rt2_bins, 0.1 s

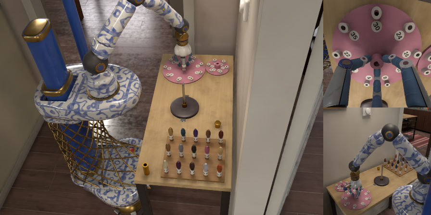R 413 288 850, 0 0 -100, 94 -34 0, 29, tips 0 -24 147, 19 11 147, -19 11 147. Base. Camera 617 -1146 2070, -16 67 -73, 99 15 -9

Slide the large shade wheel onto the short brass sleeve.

0 128 128 128 128 128 128 234 128 129 128 127 127 127 129 127 127 128 128 128
